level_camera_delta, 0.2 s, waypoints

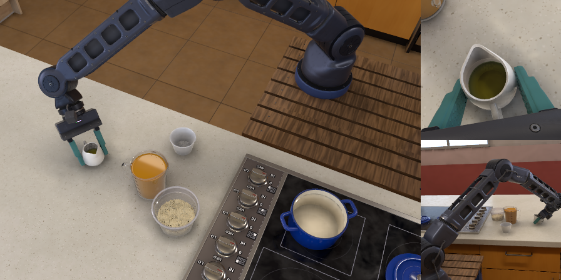R -294 958 685, 36 76 -54, -83 0 -56, 58. Camera 1893, 3 79 62, 100 -3 0

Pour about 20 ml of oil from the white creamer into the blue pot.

R500494500500500500490
